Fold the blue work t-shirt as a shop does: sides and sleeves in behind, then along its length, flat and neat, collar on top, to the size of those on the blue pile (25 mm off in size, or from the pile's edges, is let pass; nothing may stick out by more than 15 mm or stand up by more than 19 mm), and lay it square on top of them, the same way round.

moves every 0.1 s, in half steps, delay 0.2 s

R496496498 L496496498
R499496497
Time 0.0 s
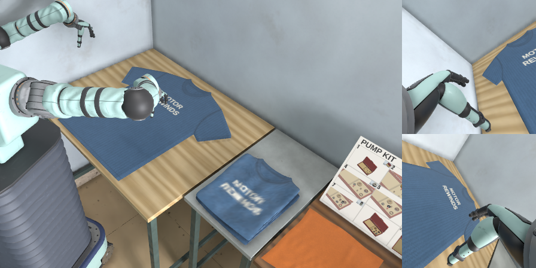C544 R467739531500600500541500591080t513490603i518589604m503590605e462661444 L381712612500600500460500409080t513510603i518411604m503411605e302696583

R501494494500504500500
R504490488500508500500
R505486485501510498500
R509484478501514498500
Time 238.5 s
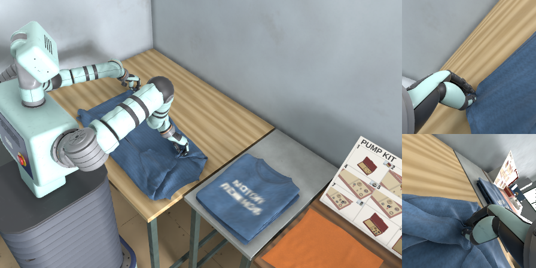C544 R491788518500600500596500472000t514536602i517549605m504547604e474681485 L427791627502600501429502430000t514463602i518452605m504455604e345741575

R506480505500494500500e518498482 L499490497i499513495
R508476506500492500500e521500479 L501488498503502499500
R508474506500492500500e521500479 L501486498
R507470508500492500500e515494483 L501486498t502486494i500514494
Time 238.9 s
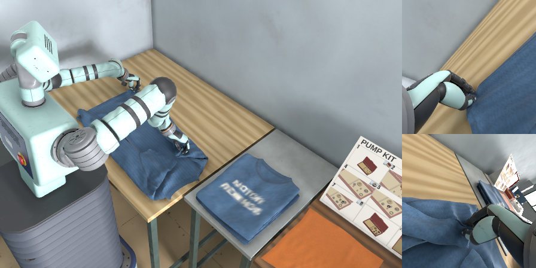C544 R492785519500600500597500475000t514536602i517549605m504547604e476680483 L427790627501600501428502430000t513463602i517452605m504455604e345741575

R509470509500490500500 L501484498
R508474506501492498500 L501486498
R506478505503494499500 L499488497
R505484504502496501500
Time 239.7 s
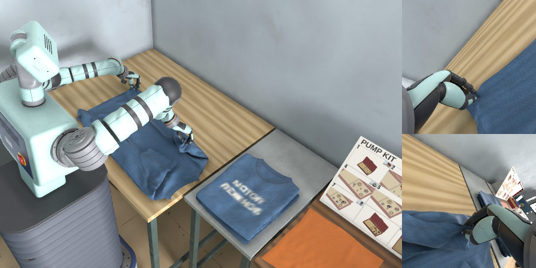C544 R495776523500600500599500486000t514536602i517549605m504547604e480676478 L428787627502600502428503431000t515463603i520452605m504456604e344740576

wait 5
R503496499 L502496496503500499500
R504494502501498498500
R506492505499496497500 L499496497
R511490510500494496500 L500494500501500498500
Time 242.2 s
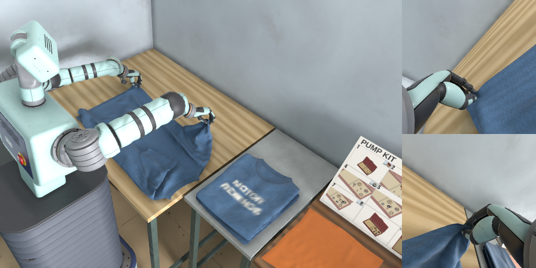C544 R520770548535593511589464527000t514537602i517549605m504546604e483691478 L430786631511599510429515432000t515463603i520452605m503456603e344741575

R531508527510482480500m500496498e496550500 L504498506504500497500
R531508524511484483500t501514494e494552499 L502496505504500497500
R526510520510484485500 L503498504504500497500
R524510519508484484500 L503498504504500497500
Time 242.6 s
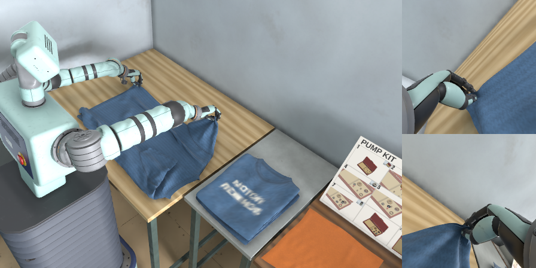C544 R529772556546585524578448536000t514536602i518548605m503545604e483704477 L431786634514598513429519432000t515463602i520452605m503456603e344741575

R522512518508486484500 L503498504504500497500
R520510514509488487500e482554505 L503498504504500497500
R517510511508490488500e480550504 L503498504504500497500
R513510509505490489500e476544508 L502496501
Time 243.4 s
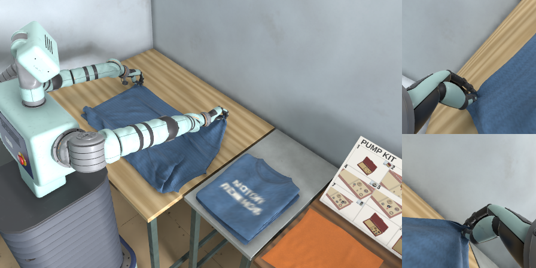C544 R538777564555574538561433542000t514537602i518548605m503545604e477719479 L432786636517597517430524433000t515463602i520452605m503456603e345742574

hold
hold
hold
hold
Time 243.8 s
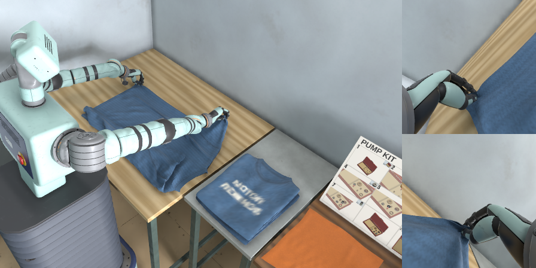C544 R539777565556572541558431542000t514537602i518548605m503545604e475722480 L432787637518597517430525433000t515463602i520452605m503456603e346742574

hold
R498494495
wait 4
R496494494 L498494495
R494494490
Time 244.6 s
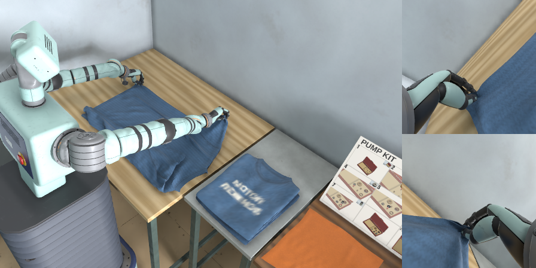C544 R539777565556572541558431542000t514537602i518548605m503545604e475722480 L432787637518597517430525433000t515463602i520452605m503456603e346742574

R491492487499500502500 L496494494
R488490483 L495492493
R486490480498498504500 L493490492503498499500
R482490478498498504500 L492490489
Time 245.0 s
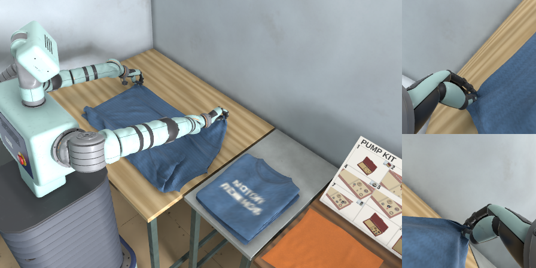C544 R538776563556573540559431543000t514537602i518548605m503545604e478719478 L432786636518597517430525433000t515463602i520452605m503456603e345742574

R477488475498498504500 L490490488502500496500
R474488472496498505500 L488488488
R471488468495498506500 L487488485503500499500
R468488464496498507500 L486488484504500497500
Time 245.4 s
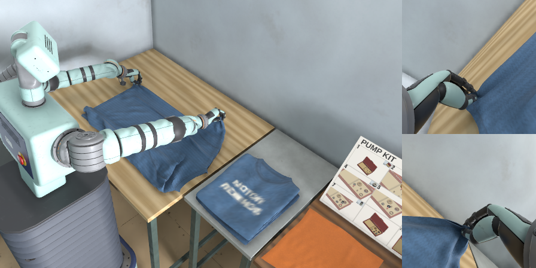C544 R533774558553575539560434545000t514537602i518548605m503545604e486711472 L429784634519596519431527433000t515463602i520452605m503456603e340743573

R466488461496498507500 L484488483
R462488459495496506500 L484488483504500497500
R460490458495496506500 L484488483504500497500
R459492456495498506500 L483490480502500496500
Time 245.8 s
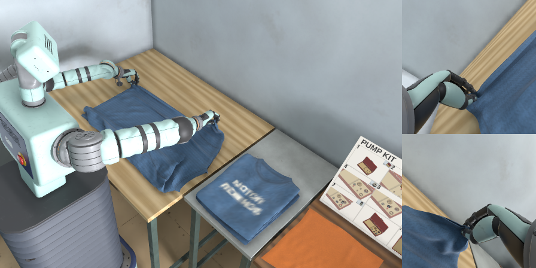C544 R525772550548579538562439549000t514537602i518548605m503545604e492705464 L426782631521595521432530434000t515463602i520452605m503456603e335745572

R459496453494498508500e515480469 L483492480504500497500
R457498452494496508500e512482475 L480494481504500497500
R457500452496496505500e511488472 L478496480504500495500
R455502451496496503500e511496472 L479496479
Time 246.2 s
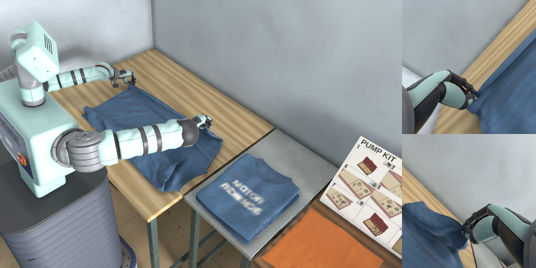C544 R515772540543583536564444552000t514537602i518548605m503545604e496701456 L422781627523594523432533434000t515463602i520452605m503456603e329746569

R452506452497494505500e511504468 L482498478504500497500
R452508452497494505500e511518459 L481498480504500495500
R455508451496494503500 L481498480504500495500
R457510452496494503500 L481500480504500495500
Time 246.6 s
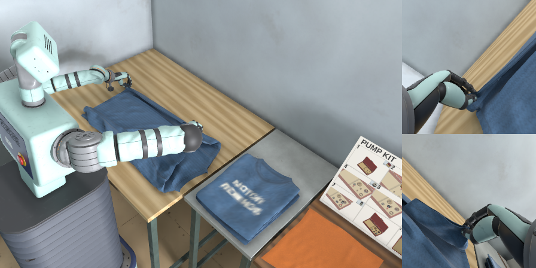C544 R506773531540584536564446556000t514537602i518548605m503545604e498700451 L418781623525593526433536435000t515463602i520452605m503456603e325748567

R458510455496496503500 L481502480503500495500
R458508459498496504500e503508481 L481502480503500495500
R459510460498494504500 L482502482504500497500
R461510461496494503500 L484502483504500497500
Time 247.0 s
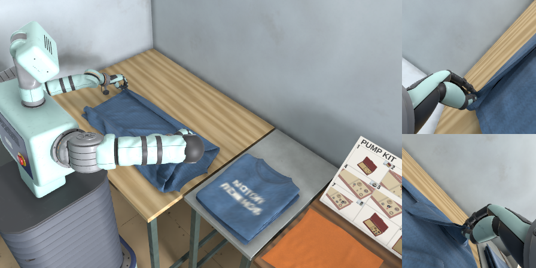C544 R495775520536586535562449560000t514537602i518548605m503545604e500704442 L414782619529591529435541436000t515463602i520452605m503456603e318751561

R465512463497494501500e502528470 L484504483504500497500
R468510466499494502500 L486504484504500497500
R470510470499494502500 L487504485504500497500
R473510473 L489502486
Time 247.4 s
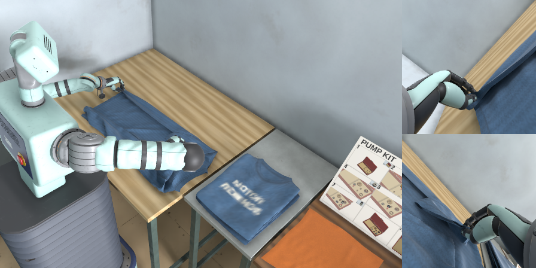C544 R488778512534587535560451563000t514537602i518548605m503545604e500708437 L411783616531590531436544437000t515463602i520452605m503456603e315753558

R476510477499496502500 L490502488502500496500
R478508480 L489504490
R484504483500498500500 L491502491503500499500
R486504487500498500500e500502500 L495500493
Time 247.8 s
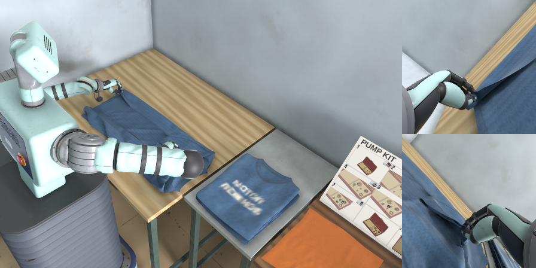C544 R482781507531588536559452566000t514537602i518548605m503545604e500712433 L408784613533589532437546438000t515463602i520452605m503456603e312755554

R492502489 L496500494
R495500493
hold
hold
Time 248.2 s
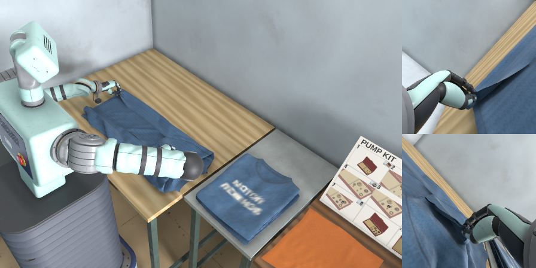C544 R480782505531588536558452566000t514537602i518548605m503545604e500713433 L408785612533588533437547438000t515463602i520452605m503456603e311755552

hold
hold
hold
R501498503
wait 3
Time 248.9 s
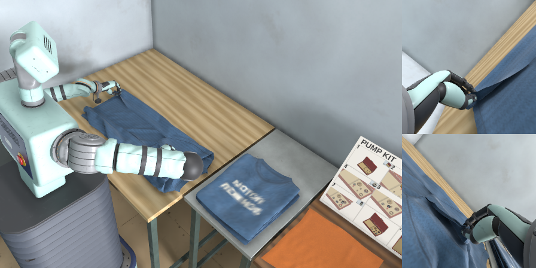C544 R480782505531588536558453566000t514537602i518548605m503545604e499713433 L408785612533588533437547438000t515463602i520452605m503456603e311756552

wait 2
R497500496
R495502496 L497498496501500498500
R495504493 L497502496
R491504491499498502500 L497502496
R489506490 L495502496500502500500
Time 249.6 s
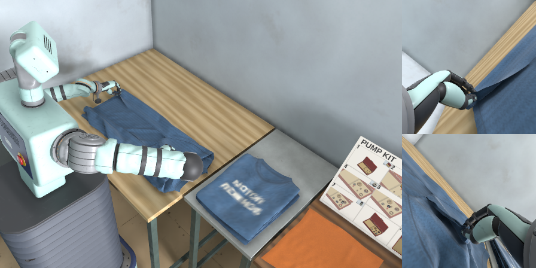C544 R480783505531588536558453566000t514537602i518548605m503545604e499714433 L408785612533588533437547438000t515463602i520452605m503456603e311756552

R487508489 L495504496
R489508490e495524487 L495504496
R491506491e495522484 L495502496
R494504490 L497500496
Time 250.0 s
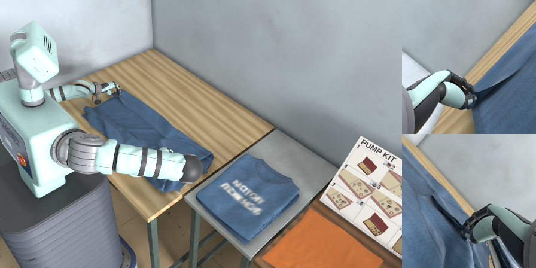C544 R478785503530588536558453567000t514537602i518548605m503545604e499716432 L407787611534588533436547439000t515463602i520452605m503456603e310756551

R496502494
L498500499
R498498499 L498498499
hold
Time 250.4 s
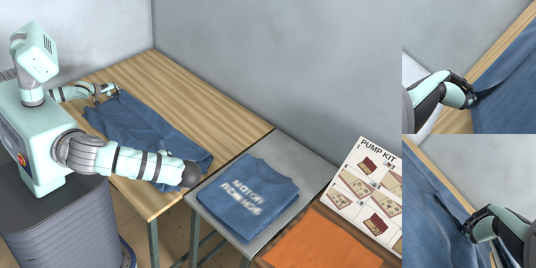C544 R476786501530588536558453567000t514537602i518548605m503545604e498719429 L406787611534588533436547439000t515463602i520452605m503456604e310756551

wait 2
Li497513495
Rt500504498i499495497m500502500 Lt499495497i498506497m500497500
Rt499490502i499506500m500511502 Lt499510501i498494499m500488501
Rt498481502i500513500m500514501 Lt499519502i499487500m500486502
Rt499479502i500514501m500515501 Lt499521502i499485500m500485501
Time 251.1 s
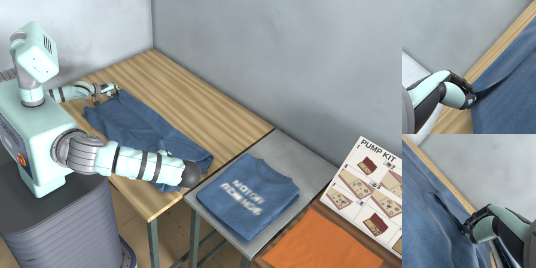C544 R476786502530588536558453567000t514537602i518549605m503546604e498719430 L406788611534588533436547439000t514463602i518452605m503454604e310756551

Rt499486501i500510500m500509500 Li500490501m500491501
Rt500494500i500503500 Lt500506500
Rm500501500 Lm500499500
hold
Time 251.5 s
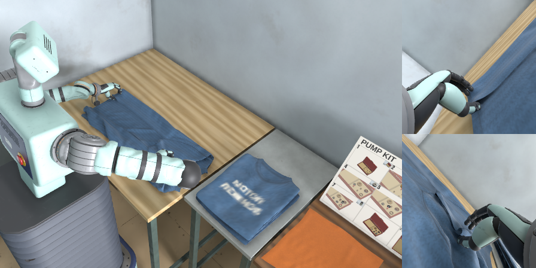C544 R476786502530588536558453567031t513518604i518562605m503561605e498719430 L406788611534588533436547439031t512482604i518438605m503439605e310756551

Lt500501501
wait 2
R497490496 L497492496
R496480494 L496486494
R497468492 L493476492
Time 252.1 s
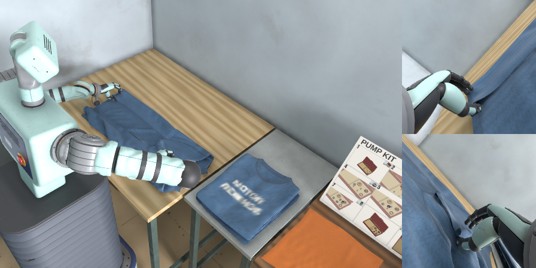C544 R476786501530588536558453567032t513517604i518561605m503562605e498719430 L406787611534588533436547439032t513483605i518438606m503438605e310756551

R495456491498502499500 L489466490498500499500
R499444493497504501500e508466493 L485458486496498500500
R504436495494504504500e512450493 L479454483494494504500
R513428495492504507500e512436486 L473452482492492507500e479478512
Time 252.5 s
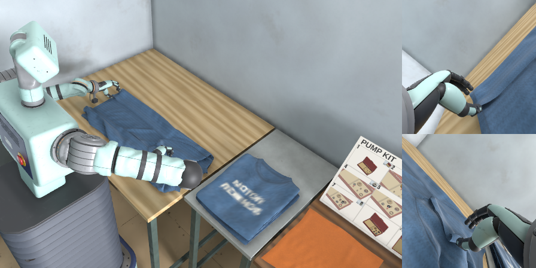C544 R476778500530589534558454567032t513517604i518561605m503562605e499716427 L404782609534588532437547438033t513483605i518438606m503438605e307754551

R521426495491504509500e508426479 L469452481491490509500e478474514
R521438495492504507500e505426485 L470458483492492507500
R518454495495502506500e499388529 L473468487493494505500
R520460496495502506500e486344569 L476474490495494506500
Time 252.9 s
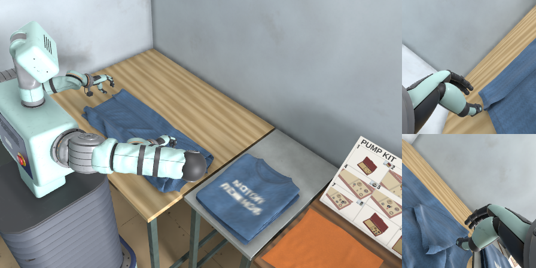C544 R479763499526592528563461568032t513517604i518561605m503562605e501703424 L398772605528592529439540432033t513483605i518438606m503438605e302750553

R531454495494506504500e474358543 L473474491495494506500
R543446494491506505500e476410477 L465470489493492505500
R548444493490506506500e483454434 L458466486492492507500
R546448492493504505500e488480429 L459470484492494507500
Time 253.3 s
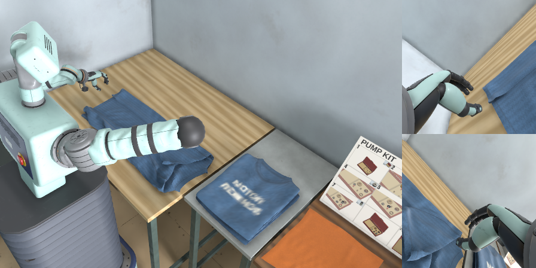C544 R486752498522595523566468567032t513517604i518561605m503562605e497671428 L391766603522594525441533426033t513483605i518438606m503438605e297744554

R540458495496502505500e489488450 L469478487495494506500
R530472499496502505500 L478484494496496505500
R519484503 L486492497496498503500
hold
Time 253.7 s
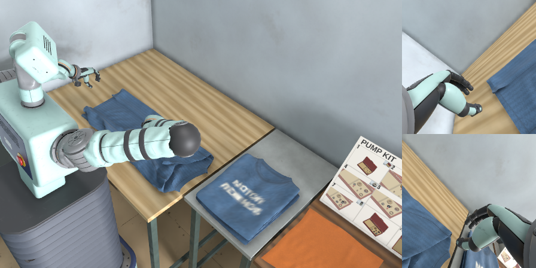C544 R494744497519596519569473567032t513517604i518561605m503562605e495668417 L384761600517596522443527423033t513483605i518438606m503438605e293739554

R501496498
hold
hold
hold
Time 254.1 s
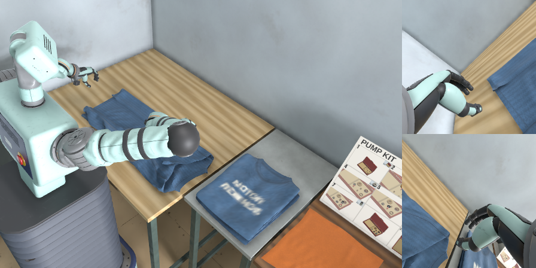C544 R496743498519597518569474567032t513517604i518561605m503562605e495667415 L383761600516597520443526422033t513483605i518438606m503438605e292738554

L498496499
L497498501
hold
hold
L497498496500496500500m500499500
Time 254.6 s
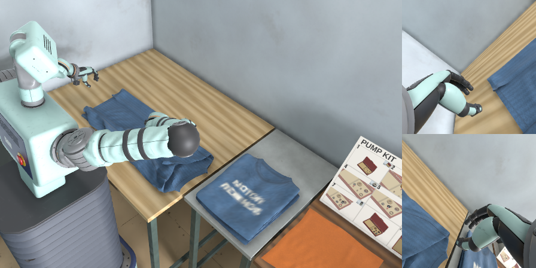C544 R496743498519597518569474567032t513517604i518561605m503562605e495667415 L383761601516597521443526422033t513483605i518438606m503438605e291738554

L496498494497494501500t500502500i500499500m500498500
L494502490495490502500
L491508487494486504500
L492514485491482505500i500499500
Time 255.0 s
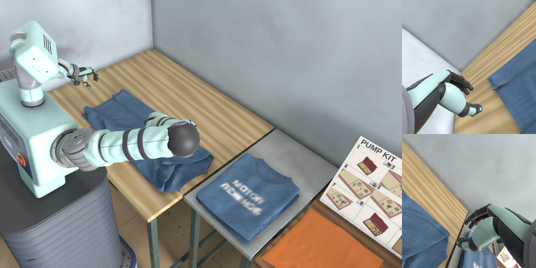C544 R496743498519597518569474567032t513517604i518561605m503562605e495667415 L382761600515597520446524420034t512484605i518438606m503437605e292739554

L490524484490478506500
L490534484488476507500
L491540482488474507500
L492544485488476507500
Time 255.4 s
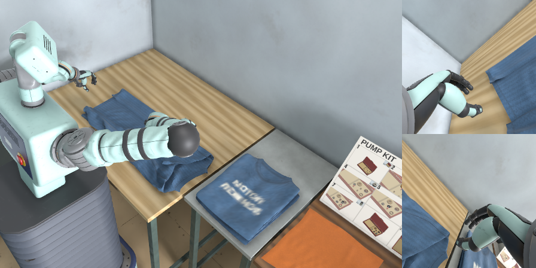C544 R496743498519597518569474567032t513517604i518561605m503562605e495667415 L380766597508599514458516411036t512485605i518437606m503436605e296744553

L494546486488478505500
L496546489488480505500
L497544492489484504500
L496534494492490503500
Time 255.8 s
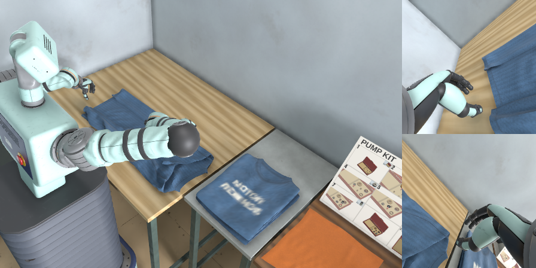C544 R496743498519597518569474567032t513517604i518561605m503562605e495667415 L378776594503600507472507404036t512485605i518436606m503436605e300750550

L498520495495494502500
L499508497
hold
hold
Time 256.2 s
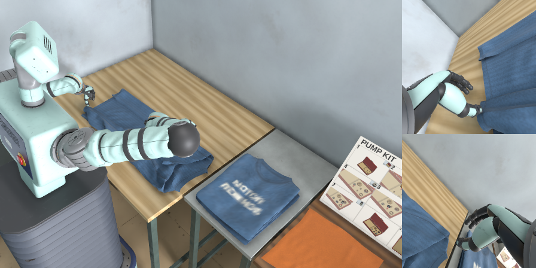C544 R496743498519597518569474567032t513517604i518561605m503562605e495667415 L378784592500600500481500402036t512485605i518436606m503436605e303754548

hold
L498498499
L498502499
L498506499
L499506497
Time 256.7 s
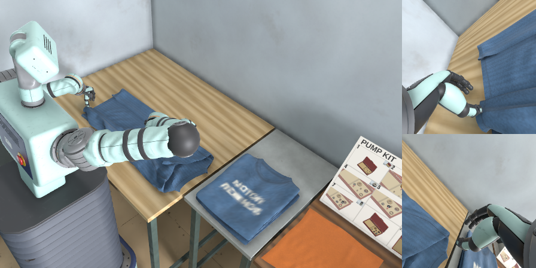C544 R496743498519597518569474567032t513517604i518561605m503562605e495667415 L378785592500600500481500402036t512485605i518436606m503436605e303754548

L499506497
L498506499
L500506500
L501506498
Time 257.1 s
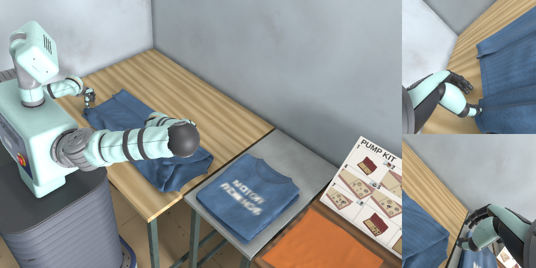C544 R496743498519597518569474567032t513517604i518561605m503562605e495667415 L378787592500600500481500402036t512485605i518436606m503436605e303754547

L499506497
L498506499
L498506499
L498506499
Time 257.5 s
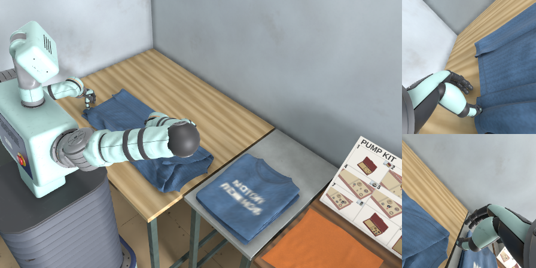C544 R496743498519597518569474567032t513517604i518561605m503562605e495667415 L378789592500600500481500402036t512485605i518436606m503436605e303754547

L498506499
L498498499t500499499
hold
L500498500
